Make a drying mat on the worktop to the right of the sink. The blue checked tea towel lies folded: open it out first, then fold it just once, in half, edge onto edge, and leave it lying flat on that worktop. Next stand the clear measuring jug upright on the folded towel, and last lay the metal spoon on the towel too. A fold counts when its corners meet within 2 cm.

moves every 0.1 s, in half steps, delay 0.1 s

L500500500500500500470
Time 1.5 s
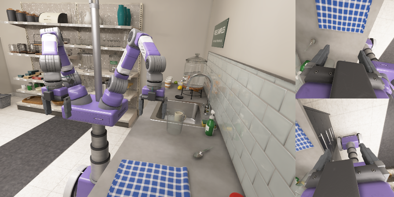C520 R403588417500600500403500522094e372504481 L510582416500600500403500522094e487501484

L510508530500492500500
L528518577500478500500
L537524607500468500500
L538526614500466500500
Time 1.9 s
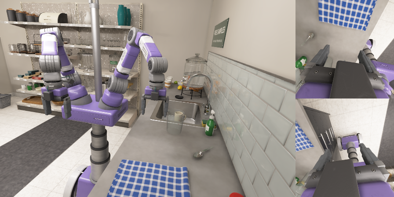C520 R403588417500600500403500522094e372504481 L515586430500600500400500508083e486498493

L537526612500468500500
L538526611500468500500
L538526611500468500500
L538526611501466502500
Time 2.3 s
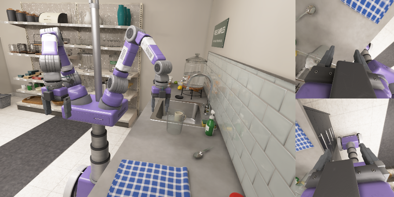C520 R403588417500600500402500522094e372504481 L522591452500600499401500486064e483496503

L538526611503466500500
L538528611502468499500
L535528611500468500500
L535528611500468500500
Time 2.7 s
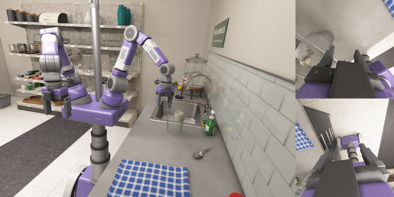C520 R403588417500600500402500522094e372504481 L531597477500600500408500461064e480495510

L533528610502472499500
L529530606502474499500
L525530596502476499500
L521528582502480499500
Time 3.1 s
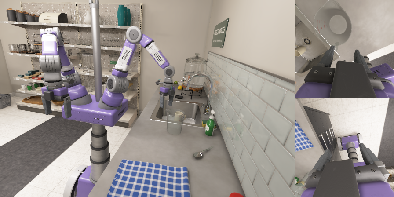C520 R403588417500600500402500522094e372504481 L537604501500600499419500442064e481495510

L514524555500486500500
L507522522
L501516502
L499506498
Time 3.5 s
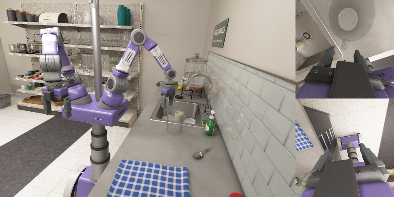C520 R403588417500600500402500522094e372504481 L540609511500600499424500435064e487497505

hold
hold
hold
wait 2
L500500497
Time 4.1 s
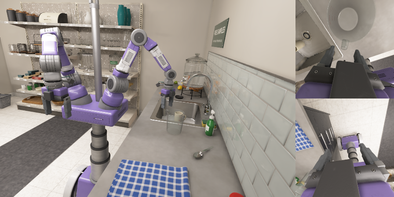C520 R403588417500600500402500522094e372504481 L540609511500600500424500435064e487497505

hold
hold
L500508500
L499538498
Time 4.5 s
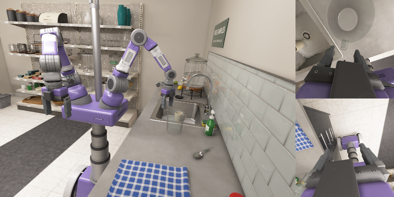C520 R403588417500600500402500522094e372504481 L540610510500600500424500435064e488498504

L499570498
L503578500
L501568502
L498540501
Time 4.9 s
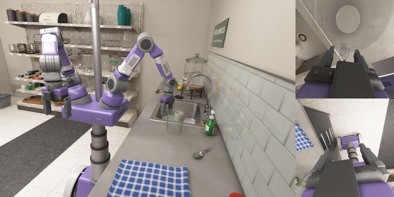C520 R403588416500600500402500522094e372504481 L540624510500600500424500435064e497504493

L498512501
hold
hold
L502500499500500500460
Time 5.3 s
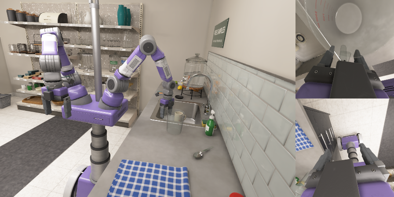C520 R403588417500600500402500522094e372504481 L540627510500600500424500435064e501507491

L500500500500500500460
L500500500500500500460
hold
L500500500500500500460
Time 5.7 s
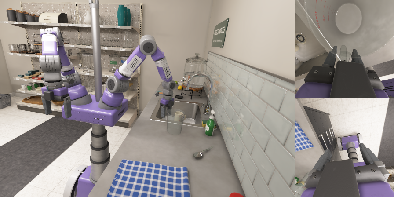C520 R403588417500600500402500522094e372504481 L540627510500600500424500435034e501507491

L500500500500500500466
hold
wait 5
L500498500
L498488504
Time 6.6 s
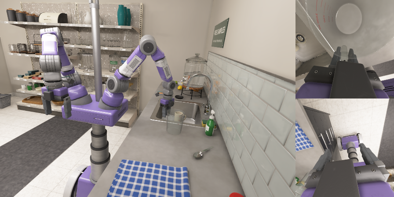C520 R403588417500600500402500522094e372504481 L540627510500600500424500435026e501507491

L496478511500502500500
L490470530500510500500
L484470545500522500500
L481480552499540498500
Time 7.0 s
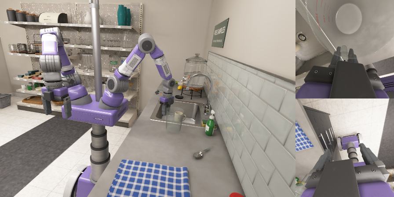C520 R403588417500600500402500522094e372504481 L539623514500600500421500438026e498504494

L481494552499554498500
L483500550500558500500
L483502550500558500500
L480510553500546500500
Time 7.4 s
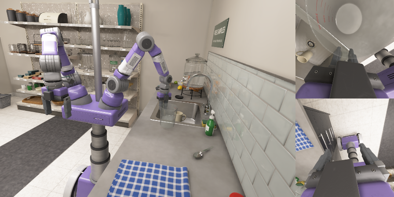C520 R403588417500600500402500522094e372504481 L534621525500600500404500471026e497503498

L480520553502530499500
L486528535500516500500
L494528515
L498516504
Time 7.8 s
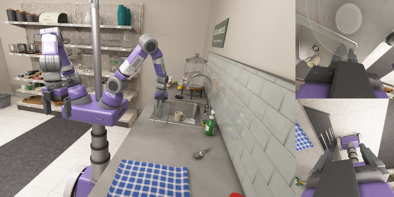C520 R403588417500600500402500522094e372504481 L530625535500600500400500496026e502506499

L500504500
hold
hold
L500500500500500500530
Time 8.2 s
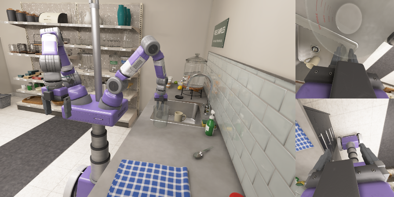C520 R403588417500600500402500522094e372504481 L530627536500600500400500496026e505508499

hold
hold
hold
hold
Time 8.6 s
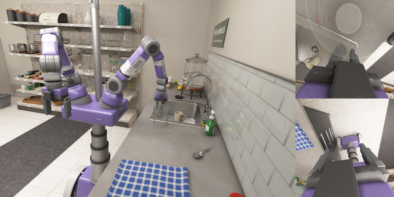C520 R403588417500600500402500522094e372504481 L530627536500600500400500496049e505508499

hold
hold
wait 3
L500494500
L502460499
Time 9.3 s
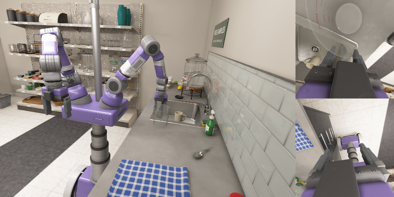C520 R403588417500600500402500522094e372504481 L530627536500600500400500496056e505508499

L500424497
L499412496
L506418491500498500500
L522442473500480500500
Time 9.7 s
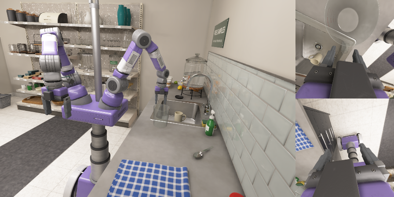C520 R403588417500600500402500522094e372504481 L531611535500600500400500496056e491499503

L539468448500460500500
L550486427500448500500
L558496417500442500500
L559502416498438501500
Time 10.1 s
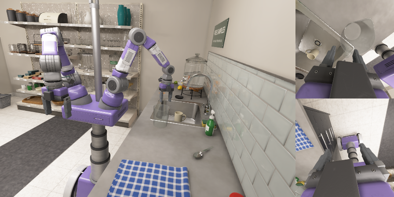C520 R403588417500600500402500522094e372504481 L540604523500600500406501466056e485496506

L559502416498438501500
L558504414500440500500
L558508411500440500500
L558512411499440498500
